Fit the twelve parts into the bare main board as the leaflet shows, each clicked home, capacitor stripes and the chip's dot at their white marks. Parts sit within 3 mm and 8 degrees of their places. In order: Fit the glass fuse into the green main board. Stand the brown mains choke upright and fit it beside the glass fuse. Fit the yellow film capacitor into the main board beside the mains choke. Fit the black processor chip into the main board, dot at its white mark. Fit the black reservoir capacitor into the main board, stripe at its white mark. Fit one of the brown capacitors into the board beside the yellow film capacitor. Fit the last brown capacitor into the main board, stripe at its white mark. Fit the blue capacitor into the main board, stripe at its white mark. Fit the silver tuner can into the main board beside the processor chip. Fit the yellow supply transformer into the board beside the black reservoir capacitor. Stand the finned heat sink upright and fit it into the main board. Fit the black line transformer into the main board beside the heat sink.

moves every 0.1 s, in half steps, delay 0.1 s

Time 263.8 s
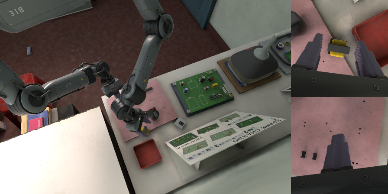C564 R471734349543577452425501434000e404643313 L501727312545588488474500403057e514644392

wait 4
L498500499
hold
hold
hold
R500510500498498499500 L503514497501502498500
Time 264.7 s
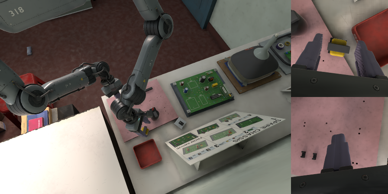C564 R471734349543577452425501434000e404643313 L500727312545588488474500403057e514644392

R500520500 L503528497501504498500
R500522500 L501534498
R501518502 L500534500
R499512502 L500532500
R500508500499500502500 L500524500500502500460
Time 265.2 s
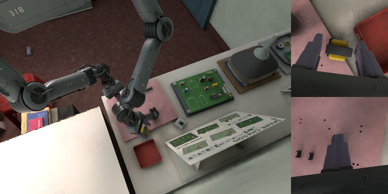C564 R471738349543576452425500433000e404644316 L501735311546588487472500404057e513644389

R501506498 L500512500500502500460
R500506500 L501502498499500502460
R500508500 L500500500499500502460
R500510500 L500500500500500500460
R500512500 L500500500500500500490
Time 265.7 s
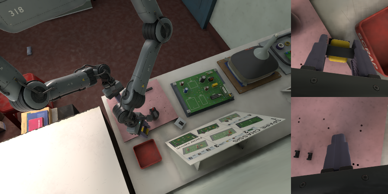C564 R471739349543576451425499433000e404645318 L501737311545588487472500404042e513644387

L500500500500500500490
L500500500500500500490
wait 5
R500514500 L500498500
R500516500 L500496500
L500494500
hold
L500492500
hold
hold
L501494498506500500500
L501494498511500497500
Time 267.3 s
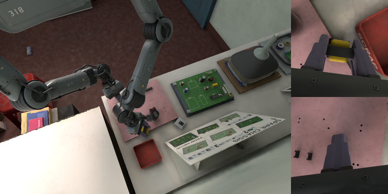C564 R471739349543576451425499434000e405645318 L501737311545588486472500404042e513644387

L499494498514500495500
L499494496516500496500
L499494496516500494500
L499494496518500495500
L497494495518500495500
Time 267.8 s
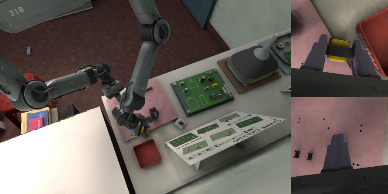C564 R471739349543576451425499434000e405645318 L501737311546588492472506404043e510644386

L497494495518502495500
L498494493516502494500
L498494493516502494500
L498492493516502494500
L496492491516500496500
